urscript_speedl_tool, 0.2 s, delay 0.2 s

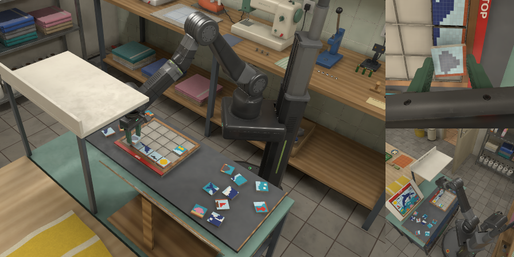R -193 1012 1159, 1 100 0, -54 0 -84, 47. Base. Camera 1081, 4 63 77, 100 -6 0

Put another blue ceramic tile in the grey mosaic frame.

speedl(in_tool([-0.027, -0.005, 0.008, 0.03, 0.02, 0.12]), a=5)
rq_move(169)
set_base([0.000, 0.000, 0.00])
